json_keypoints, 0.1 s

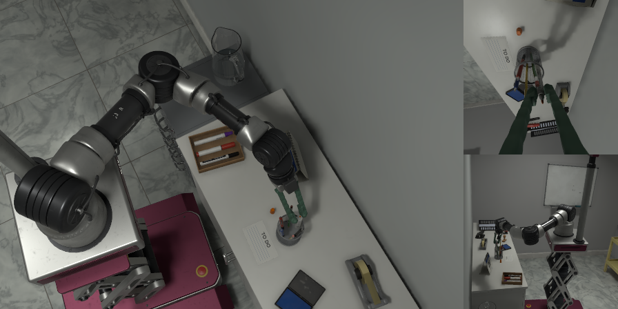R 573 -151 164, 12 -50 -86, 98 21 2, 14. Camera 330 -436 1561, 9 35 -93, 94 -35 -4
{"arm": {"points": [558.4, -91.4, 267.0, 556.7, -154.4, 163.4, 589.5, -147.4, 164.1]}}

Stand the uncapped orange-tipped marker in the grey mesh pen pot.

{"arm": {"points": [557.8, -91.9, 240.1, 558.3, -154.2, 136.5, 586.7, -148.1, 137.1]}}
